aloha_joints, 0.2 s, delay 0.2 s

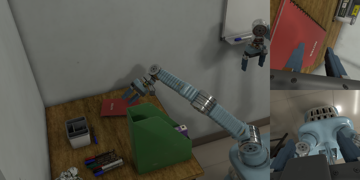R joints -59 23 1 60 -11 114 56, 308 58 176, 0 0 -100, 0 -100 0, 94. L joints 61 24 49 65 -92 78 -10, 439 741 63, -5 83 -55, -4 55 83, 46. Torso joints 218. Camera -791 996 1037, 78 -20 -59, -30 -95 -8
[1.073, 0.411, 0.847, 1.138, -1.600, 1.355, -0.182, 0.49, -1.026, 0.410, 0.011, 1.043, -0.196, 1.986, 0.986, 1.00, 0.218]

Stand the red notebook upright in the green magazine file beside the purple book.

[1.089, 0.410, 0.834, 1.188, -1.603, 1.331, -0.136, 0.49, -1.026, 0.410, 0.011, 1.043, -0.196, 1.986, 0.986, 1.00, 0.218]
